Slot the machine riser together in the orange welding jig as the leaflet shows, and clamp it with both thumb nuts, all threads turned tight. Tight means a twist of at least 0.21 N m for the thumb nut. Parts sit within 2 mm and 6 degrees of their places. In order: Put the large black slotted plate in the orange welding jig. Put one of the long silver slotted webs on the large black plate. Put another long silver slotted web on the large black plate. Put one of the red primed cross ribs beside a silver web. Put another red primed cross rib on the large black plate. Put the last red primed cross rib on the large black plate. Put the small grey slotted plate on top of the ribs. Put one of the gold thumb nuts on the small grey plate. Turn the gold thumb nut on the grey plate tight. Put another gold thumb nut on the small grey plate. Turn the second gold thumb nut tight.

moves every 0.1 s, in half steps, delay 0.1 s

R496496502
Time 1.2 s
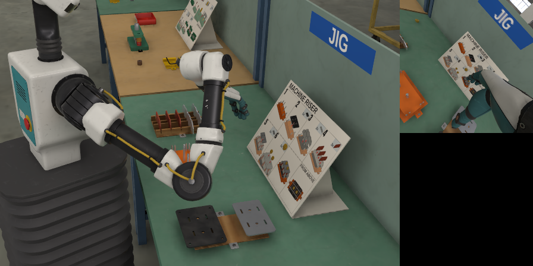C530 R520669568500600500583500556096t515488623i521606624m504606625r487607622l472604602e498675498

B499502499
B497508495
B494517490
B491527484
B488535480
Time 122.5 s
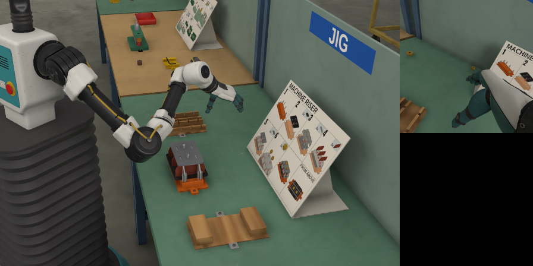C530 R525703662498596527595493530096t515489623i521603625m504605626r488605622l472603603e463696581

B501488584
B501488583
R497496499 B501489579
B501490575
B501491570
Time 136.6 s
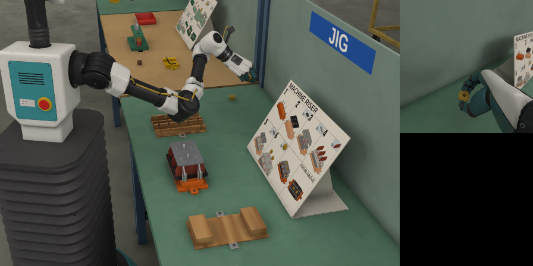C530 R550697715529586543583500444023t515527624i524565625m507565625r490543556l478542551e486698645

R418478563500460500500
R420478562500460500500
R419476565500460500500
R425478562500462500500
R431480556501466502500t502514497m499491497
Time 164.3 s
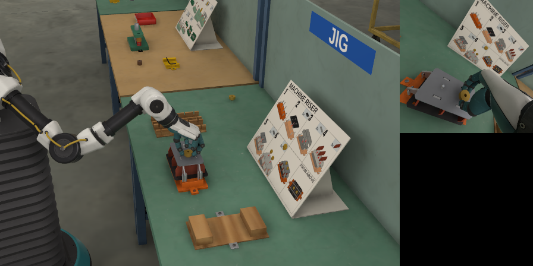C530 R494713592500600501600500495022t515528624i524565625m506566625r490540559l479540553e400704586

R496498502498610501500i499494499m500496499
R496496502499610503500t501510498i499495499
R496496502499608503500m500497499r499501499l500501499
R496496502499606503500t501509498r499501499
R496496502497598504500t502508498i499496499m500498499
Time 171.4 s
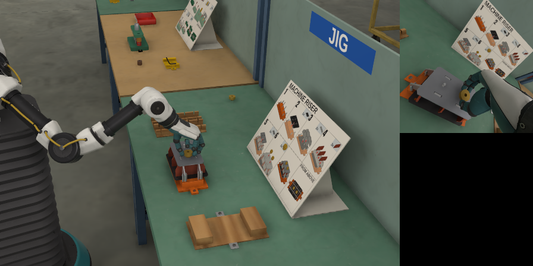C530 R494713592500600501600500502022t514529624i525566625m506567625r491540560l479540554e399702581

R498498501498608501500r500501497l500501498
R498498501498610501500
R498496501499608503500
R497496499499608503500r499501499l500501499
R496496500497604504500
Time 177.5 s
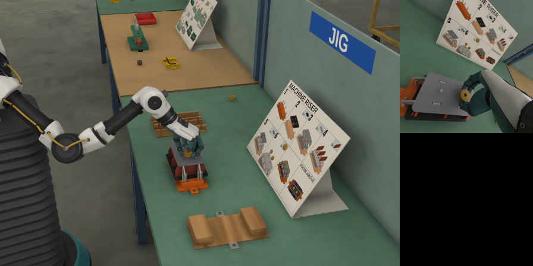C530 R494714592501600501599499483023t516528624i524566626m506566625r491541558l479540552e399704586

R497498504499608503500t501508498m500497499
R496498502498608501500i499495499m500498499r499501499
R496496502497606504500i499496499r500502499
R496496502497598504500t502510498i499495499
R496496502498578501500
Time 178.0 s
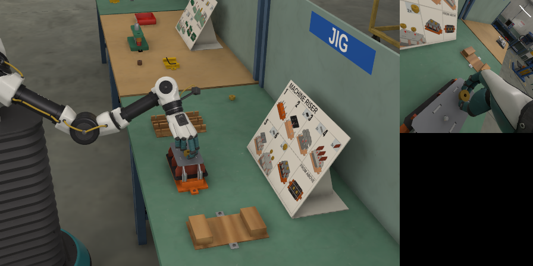C530 R494714592500600501536501407023t515527624i524566625m507566625r490543556l478541551e411693613

R496496502498562501500m499497499
R496496502500556500500
R496496502500546500500
R496496500500526500500m500497499
hold
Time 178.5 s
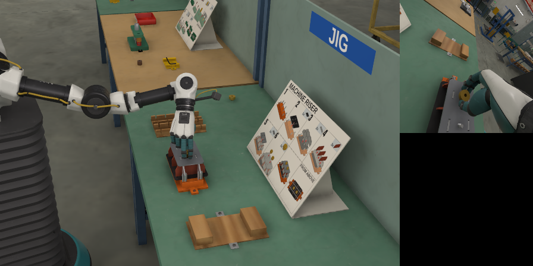C530 R494714592500600500486500401023t515528624i524566625m506566625r490543556l478541551e417676620

hold
hold
Rt502509498
hold
R496496497t502508498
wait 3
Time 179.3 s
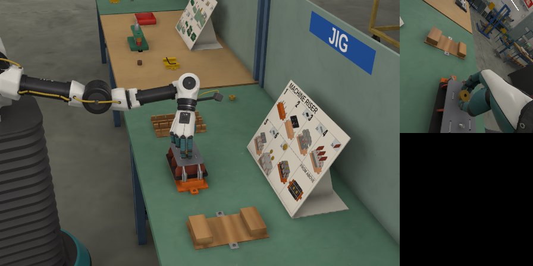C530 R494714592500600500485500401023t515527624i524565625m506565625r490543556l478541551e417676620

R496496500500496500500t501505499i499498500m500499500
R496496500500488500500t500501500i500499500m501500500
R497498499500470500500t500498500i500502500m500502500
R497498499499452498500t500496500i500504500m500504500
R496498500499440498500
R496496502500430500500m500502500
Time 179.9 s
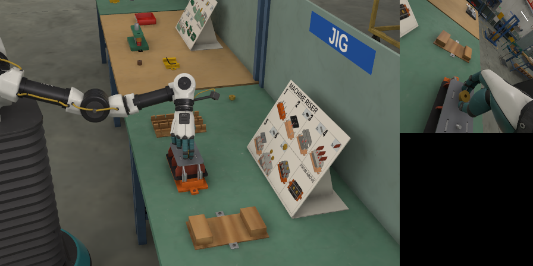C530 R494714592500600500510500400029t515523625i524568626m506568625r490543556l478541551e413690615

R496496502500416500500
R496496502502402499500r500498503l500500503
R496496500502396499500t500501500m500501500r500499503l500499503
R497494499500392500500r500498506l501498506
R497496499500394500500r500499504l500498504
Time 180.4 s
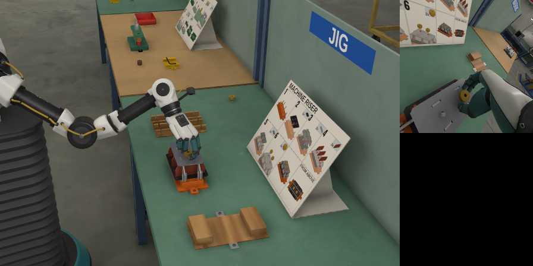C530 R494714592500600500578500438031t515523625i524570626m506569625r490542559l478541554e403704598

R498496501502392499500l500500503
R498494501504392498500r500500502l500500502
R496494502504392498500r500500502
R496494502502396499500r500500502
R498496501503398501500r500500502l501500501
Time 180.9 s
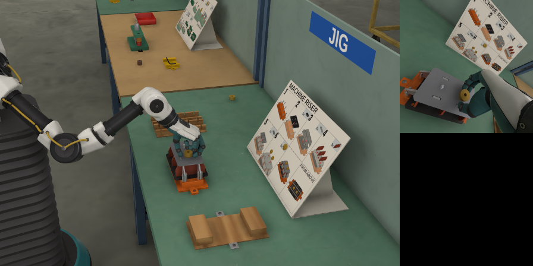C530 R494714592500600499596500528031t515523625i524570626m506570625r490541564l478539558e399699576

R500494500503402501500
R500494500504408500500
R498494501504428498500r500499501
R496494502502446499500
R494494501499458498500
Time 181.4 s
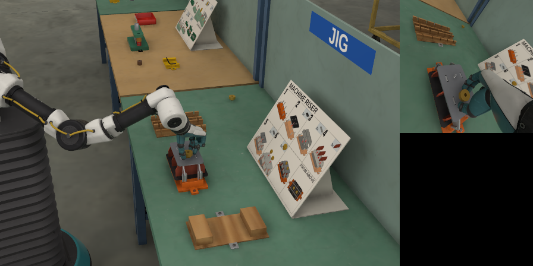C530 R494714592500600500551500586031t515523625i524570626m506570625r490540566l479539559e409686581

R495494503499460498500
R496496500500460500500
R497496504500470500500
R496494505
R492496502497496499500
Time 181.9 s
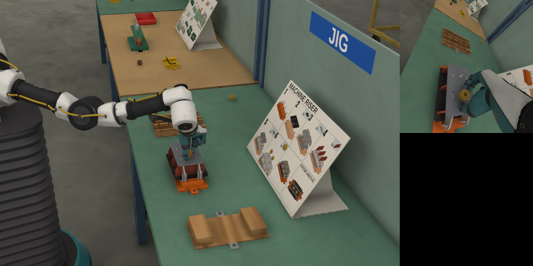C530 R495714592500600501522499598031t515523625i524570626m506570625r490540566l479539559e416672589

hold
R493496499500500500500
hold
hold
R494494506500504500500t500505500i500495500m500496501
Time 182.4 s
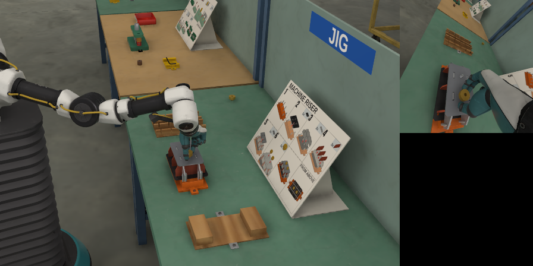C530 R494714592500600500521500598031t515523625i524570626m506570625r490540566l479539559e417672589

R493494504500512500500
R494496501500526500500m500495500
R494496501500540500500t500504499i500499499m500500499
R494496501500546500500t501509497i499496498m500498498r500500497l500500498
R495496503500548500500t502510497i499495498
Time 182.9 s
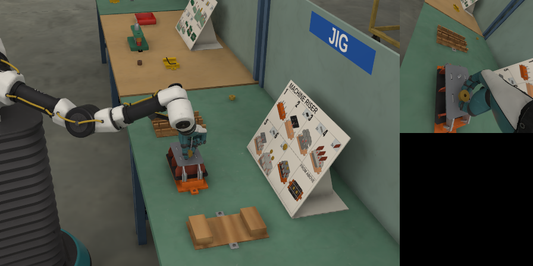C530 R494714592500600500541500591025t514527625i524567626m506567625r490540566l479539559e410685582

R496496502500560500500t503511497m500496498r500500497l501500497
R495496503500578500500t503509498r500500497
R495496503500592500500t503507498m500498499r500500497l501500498
R496496502500598500500t503509498m500497499r500500497l500500498
R497496504500602500500t504511498i499493499m500495499r500500497l500500498
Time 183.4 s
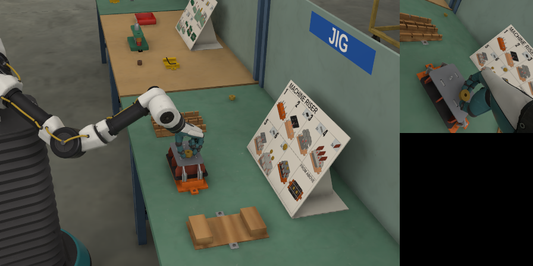C530 R494714592500600500583501556024t514528624i524567625m506567625r490540562l479539556e401695575

R497496504500604500500t504512497i499493498l500500498
R497496504500608500500r500501497l500501498
R497496504498608501500t504513497i499491498m500494498l500501498
R499496503498610501500
R497496504498610501500
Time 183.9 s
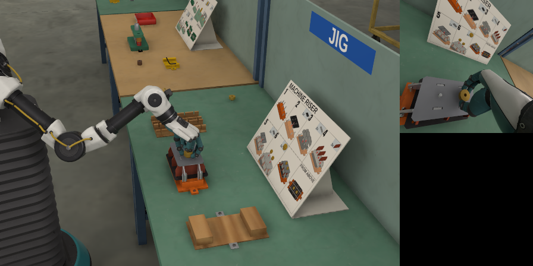C530 R494714592501600501591500459023t515528624i524566625m506566625r491540557l479540552e402705596

R497496504499608503500i499492498r499501499l500501499
R497496504499606503500i499493498m499496499
R497496504497600504500t503512497i499494498m499497499r499502499
R497496504496582502500t504511497
R497496504498564501500m500498499
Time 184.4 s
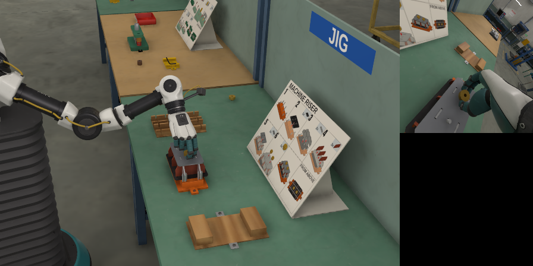C530 R494714592501600501531501405023t514527624i524565625m506565625r490541556l478541551e410694613

R496496502501556502500
R496494502501550502500t504513497m500496499r500501500
R496494502499530503500t504514496i499493498
Rt504515496
Ri499492498m500495498
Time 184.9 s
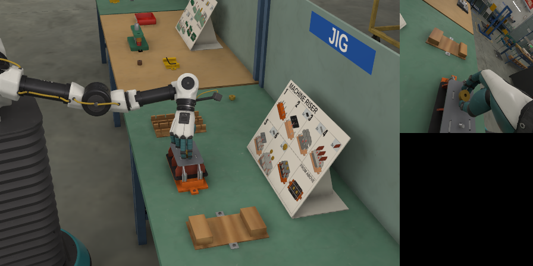C530 R494714592500600500485500401023t514528624i524565625m506566625r490543556l478541551e417676620

R496494502500500500500
hold
Rt505514497
R496494502500496500500t502507498i499496499m500498499
R496494500501492502500t500499500i500501500m500501500
R496496500501478502500t500498500i500502500m500502500
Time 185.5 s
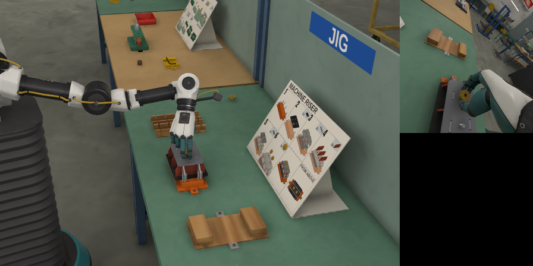C530 R494714592501600500487500401024t514527624i524566625m506566625r490543556l478541551e417678619

R496496502501458502500t500497500i500503500m500503500
R495496503500442500500
R494494501500432500500
R496496500500418500500t501499500i500501500m500501500r500500503l501498503
R497496499500404500500i500501500r500500504l500498505
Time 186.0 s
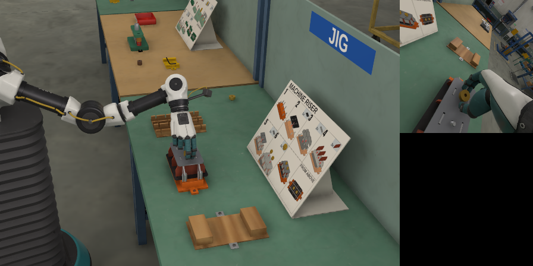C530 R494714592500600500538500407030t514524624i524569625m506569625r490543557l478541552e410696612

R496496502500396500500m501501500r500496505l500499504
R496494502502394499500r500498505l500500502
R498496501502394499500r500500503l500500502
R497496499502392499500r500501503
R498496501502392499500r500500502
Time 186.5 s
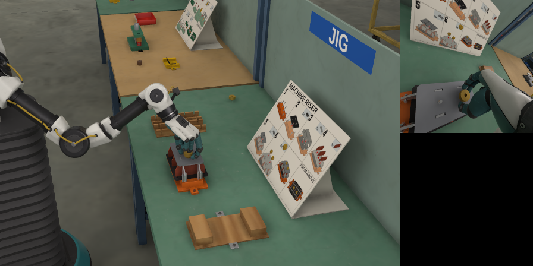C530 R494714592500600499594500466031t515524624i524570625m507570625r490541563l478540556e402705595

R496494502502392499500l501500502
R498494501502396499500r500499501
R497494499504398500500r500499501
R498494501504402500500r500500501l500500501
R498494501503406501500r500500501
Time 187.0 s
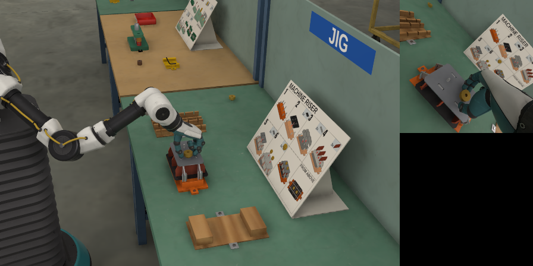C530 R494714592500600499578501562031t515524624i524570625m507570625r490540566l479540559e402694576

R498494501502422499500
R497494504502440499500
R496494502502454499500
R496494502500458500500
R497494499500460500500
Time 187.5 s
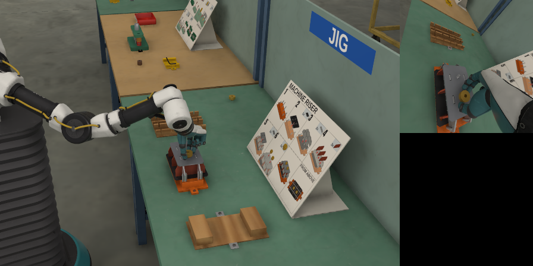C530 R494714592500600501539500592031t515524624i524570625m507570625r490540566l478539559e410684583

R495494503500466500500
R493494504
hold
hold
hold
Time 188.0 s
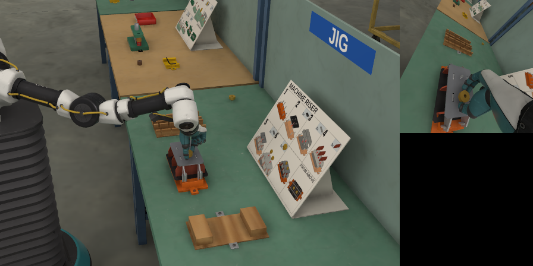C530 R494714592500600501522500598032t515523624i524570625m507570625r490540566l478539559e416672589

hold
hold
hold
R493496504
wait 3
R494494501499504498500t500505500i500495500m500496500
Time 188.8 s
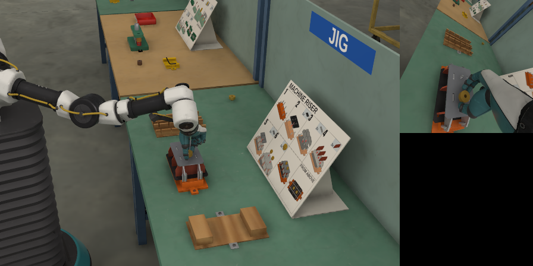C530 R494714593500600500522500598032t515523624i524570625m507570625r490540566l478539559e416673589

R496494500499510498500
R495496498500526500500t500499500m500496500
R494496501500540500500t500502500i499500500m500501500
R494496501500548500500t501507498i499499499m500499499r500500498l501500499
R496496500500550500500t501512498i499496499m500497499r500500497l501500497
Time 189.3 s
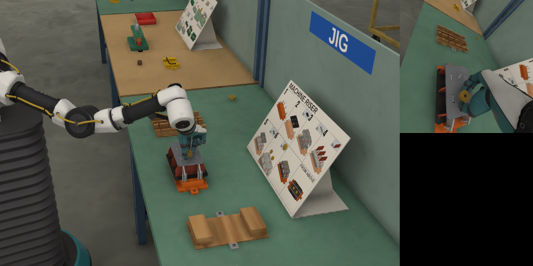C530 R494714592500600500538500593027t515524624i524566625m507567625r490540566l478539559e412682584

R496496502502562499500
R496496502502578499500t501510498i499493499m499494499r500500497
R496496502500592500500t502511497i499493498m499494498r500500497l500500498
R496498502501598502500t502513497i499492498m499493498l500500498
R496498502500602500500t502512497r500500497l500501498
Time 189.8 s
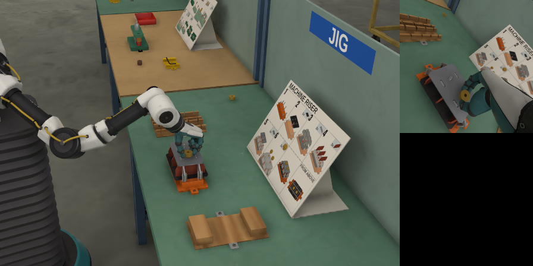C530 R494714592500600500588500547023t515528624i523566625m506566625r490540562l479540555e400698576

R498498501500606500500r500500497l501501498
R498498501500608500500l500501498
R496498502499610503500m500495498r500501498l500501498
R496498502499608503500t501511497i499493498r500501498l500501498
R496498502499608503500t501510497i499494498
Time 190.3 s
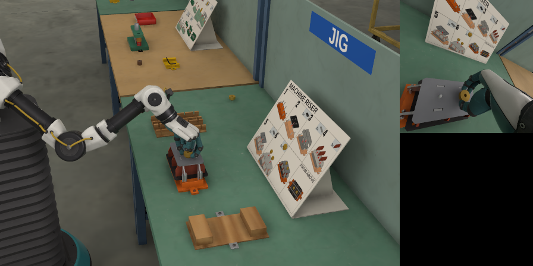C530 R494714592501600501591500458022t515528624i524565625m506566625r490540558l478541552e402705596

R496498502499608503500m500496499r499501499
R496496502497606504500
R495496503496598502500t501513497i499493499m500495499r499501499
R495496503498580501500i499493498m500495498r500502499
R494496501498564501500
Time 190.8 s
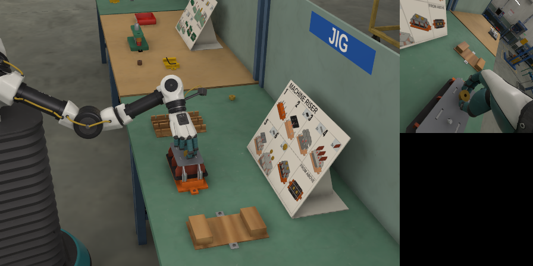C530 R494714592501600500523500403022t515528624i524565625m506566625r490542556l478542551e412690615

R496496500501558502500t501511497
R496496502500546500500
R495496503500528500500
hold
R494496501t501513497
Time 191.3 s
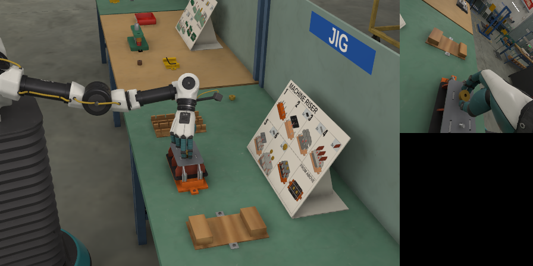C530 R494714592500600500485500401022t515528624i524565625m506565625r490543556l478542551e417676620

hold
hold
R494496501500496500500t501511497i499494498
R494496501500488500500t500504499i499497499m500498499
R496496500500468500500t500499500i500501500m500501500
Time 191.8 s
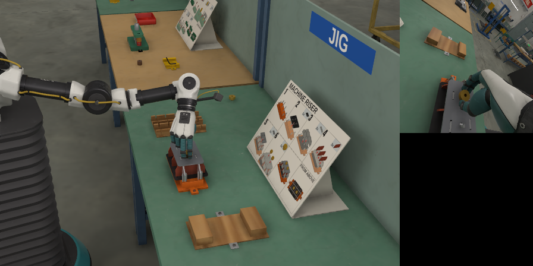C530 R494714592500600500485500401022t515528624i524565625m506566625r490543556l478542551e417677620

R496496500500450500500t500497500i500502500m500503500
R496496500500438500500t499497500i500503500m500503500
R496496500502426499500i500502500
R497496499502412499500
R497496499500400500500t500499500r500499502l500499501
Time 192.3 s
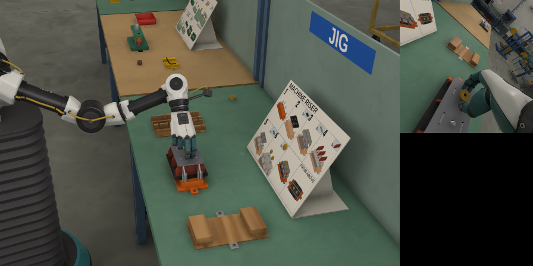C530 R494714592500600501537501407029t515525624i524569625m506569625r490543556l478542551e409698610

R498496501499396498500r500497503
R496496502501394497500i500501500m500501500r500498506l500498505
R496496500502392499500r500500504l500499504
R497496499502392499500r500500503
R498496501502392499500r500500502l500500502
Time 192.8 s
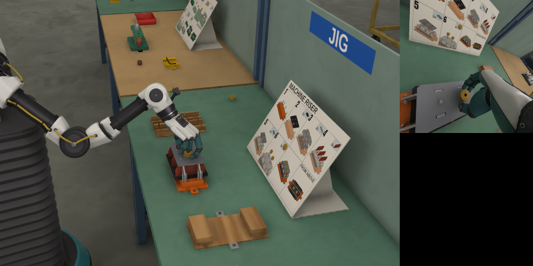C530 R494714592500600499596500473031t515524624i524570625m506570625r490541561l478540556e400704587

R498494501502392499500r500500502
R498494501503398501500r500500502l501500502
R498494501503400501500r500500502
R498494501504402498500r500500502l501500502
R500494500504408498500
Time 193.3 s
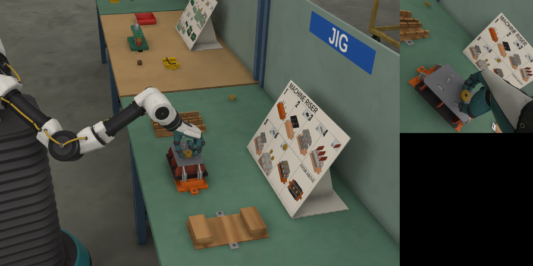C530 R494714593499600499585501553031t515524624i524570625m506570625r490541564l479540558e401696576

R497494499502428499500r500499501
R496494502500446500500
R496496502500456500500
R496496502500458500500
R495494503500460500500
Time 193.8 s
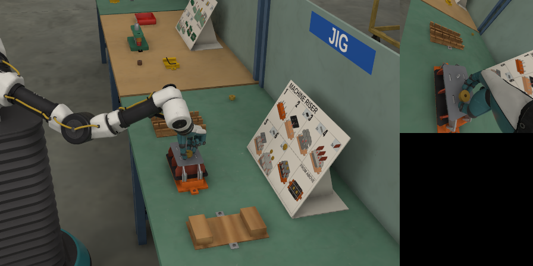C530 R494714592500600500536500593031t515524624i524570625m506570625r490540566l479540559e413680586

R493494504500474500500
hold
hold
hold
hold
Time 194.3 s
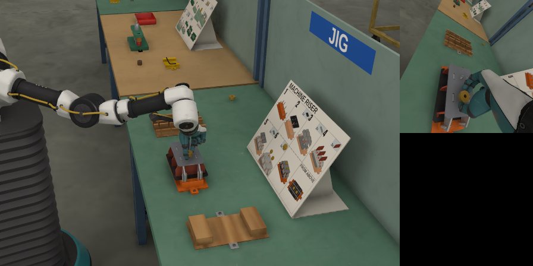C530 R494714592500600501521500598031t515524624i524570625m506570625r490540566l479540559e416673589

R496496500499506498500t500505500i500496500m500496500
R496496500499512498500
R495498498500526500500t500499500i500496500
R496498500500538500500t500502499i499500500m500501500
R494498501500548500500t501506498i499499499m500499499r500501499l500500499
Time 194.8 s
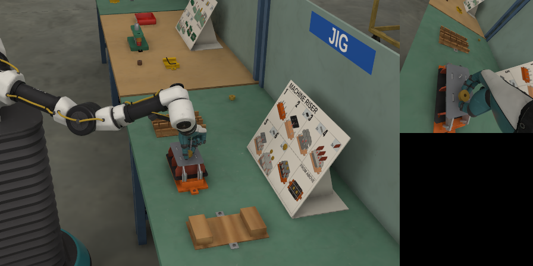C530 R494714592500600500537500593027t515525624i524567625m506567625r490540566l479540559e412682584

R495496503500550500500t501511498i499497499m500497499r500500497l500500497
R496496502500560500500t501509498m500497499
R496496502500576500500t501507499i500496499m500497499r500500497
R496496502502590499500m500497499r500500497l501501498
R496496502502598499500t502509498i499495499m500496499l501501498
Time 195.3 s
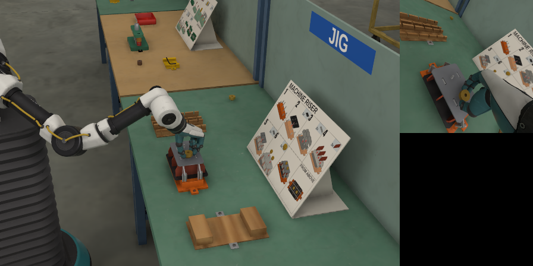C530 R494714592500600499578500563023t514528624i524566625m506567624r490540562l479540556e403693576

R498496501500602500500t502511498i499494499m500495499r500500497l501501498
R498496501500604500500t502512497m500494498r500500497l500500498
R499498503500608500500l500500498
R498498501501610502500t502513496i499493498m500494498r500501498l500500498
R498496501499608503500l500501498
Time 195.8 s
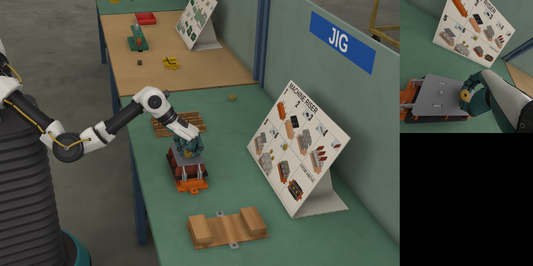C530 R494714592501600501597499477022t514528624i524566625m506566624r490540558l479541553e399704585

R498496501499610503500
R498496501496608502500r499501499
R496496502496606502500
R496496502499600503500
R496496502499582503500t502514497r500501499
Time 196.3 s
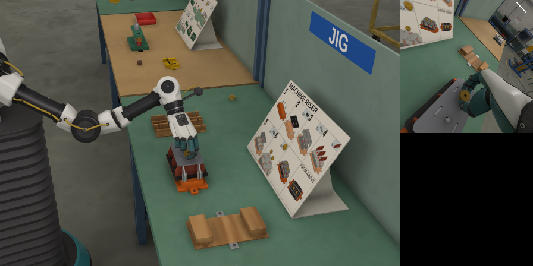C530 R494714592501600500539500408022t514528624i524565625m506565624r490541557l478541551e408698610

R496496500498566501500
R496496500498556501500t502512497i499495499m500496499r500501499
R496496502500548500500t502510498i499497500m500497500r500501499
R496496500500530500500m500497499
R496496500t503510498i499496499
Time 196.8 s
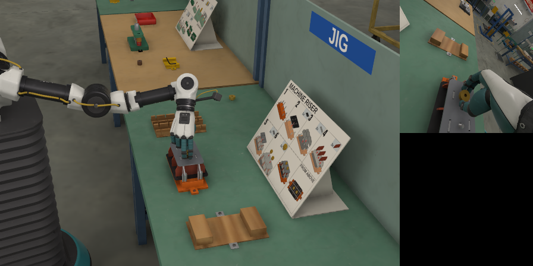C530 R494714592500600500486500401023t514528624i524566625m506566625r490543556l478541551e417677620

Rt503509498
R496496500500500500500
hold
Rt502509498i499497499
R496496500500498500500t501504499i500498499m500499499
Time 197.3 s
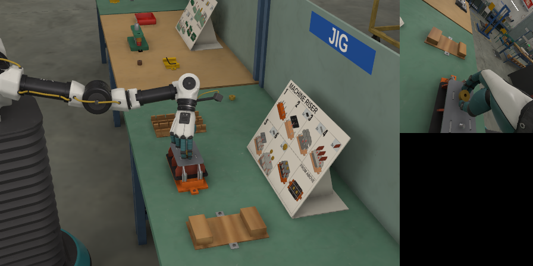C530 R494714592500600500485500401023t515528624i524566625m506566625r490543556l478541551e417676620

R496496500500494500500t500499500i500501500m500501500
R496496500500478500500t500497500i500502500m500502500
R496496500500456500500t500497500i500503500m500503500
R496498500500442500500
R496496500500434500500
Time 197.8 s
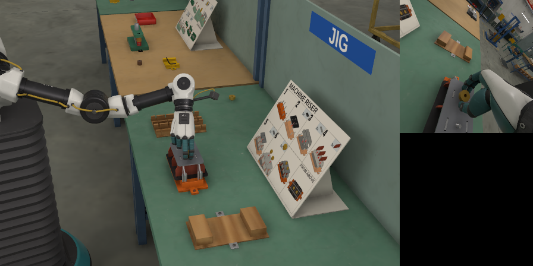C530 R494714592500600500506500400029t515524624i524568625m506568625r490543556l478541551e415684618

R496496502502420499500
R496496502502406499500i500501500r500499502l500498502
R496496500501396497500r500498506l500498505
R497496499499392498500m500501500r500499505l501498505
R497496499500392500500r500499503l500500503
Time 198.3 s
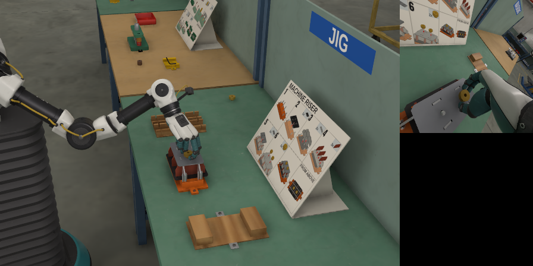C530 R494714592500600500581500441030t515524624i524570625m506569625r490541561l478539555e403704600

R498496501502392499500r500498503l500500502
R498494501502392499500r500498503l500500502
R496494502502394499500r500499503
R498494501503394501500r500500502l501500502
R498496501504398500500
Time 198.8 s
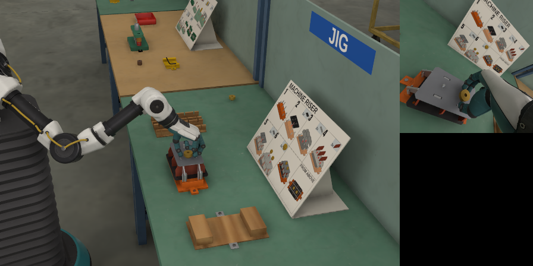C530 R494714592499600498595501531031t515524624i524570625m506570625r490539564l478539558e399700577

R500494500504400500500r500501501l500500502
R497494499502406499500r500501501l500500501
R498494501502420499500
R497494504502440499500
R496494502502454499500
